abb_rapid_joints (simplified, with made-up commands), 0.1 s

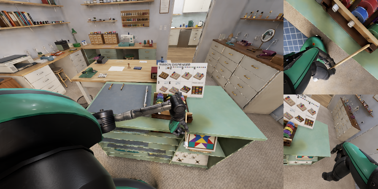R joints -23 131 34 112 98 -52 50, 520 -234 381, -2 1 -100, 100 2 -2, 46, tips 15 5 124, 15 89 126, 7 44 74, -10 40 66, -22 39 60. L joints 34 28 -46 108 47 -95 160, 456 20 105, 24 -72 -65, 18 -62 76, 5, tips 16 -36 124, 24 -56 126, 6 -55 125, -10 -41 61, -21 -40 55. Torso joints 375. Base. Head 36 38. Camera 110 39 595, 61 47 -64, 59 -81 -3
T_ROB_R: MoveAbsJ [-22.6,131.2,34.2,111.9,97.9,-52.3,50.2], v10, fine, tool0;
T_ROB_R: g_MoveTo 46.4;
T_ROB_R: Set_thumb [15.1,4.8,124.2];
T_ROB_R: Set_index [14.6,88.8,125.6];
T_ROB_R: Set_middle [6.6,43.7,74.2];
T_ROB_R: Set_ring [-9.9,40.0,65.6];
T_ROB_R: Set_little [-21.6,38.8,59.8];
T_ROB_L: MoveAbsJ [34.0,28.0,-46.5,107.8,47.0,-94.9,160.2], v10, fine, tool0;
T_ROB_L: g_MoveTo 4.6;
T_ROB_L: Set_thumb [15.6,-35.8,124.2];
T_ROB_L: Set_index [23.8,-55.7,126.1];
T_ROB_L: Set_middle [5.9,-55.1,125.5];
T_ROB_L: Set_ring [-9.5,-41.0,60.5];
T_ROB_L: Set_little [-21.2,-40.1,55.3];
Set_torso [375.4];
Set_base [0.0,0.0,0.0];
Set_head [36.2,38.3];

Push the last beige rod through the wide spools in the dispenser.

T_ROB_R: MoveAbsJ [-22.7,130.4,33.7,111.6,97.9,-52.1,49.2], v150, fine, tool0;
T_ROB_R: g_MoveTo 47.1;
T_ROB_R: Set_index [14.6,89.4,125.6];
T_ROB_R: Set_middle [6.6,43.8,73.6];
T_ROB_R: Set_little [-21.4,38.9,59.9];
T_ROB_L: MoveAbsJ [34.5,27.2,-47.0,107.1,46.7,-95.2,160.4], v40, fine, tool0;
T_ROB_L: g_MoveTo 0.0;
T_ROB_L: Set_thumb [16.1,-40.5,123.5];
T_ROB_L: Set_index [23.1,-53.6,124.8];
T_ROB_L: Set_middle [5.8,-52.8,124.4];
T_ROB_L: Set_ring [-9.6,-41.1,60.2];
T_ROB_L: Set_little [-21.0,-39.6,55.8];
Set_base [10.5,-44.3,3.9];
Set_head [36.1,38.3];
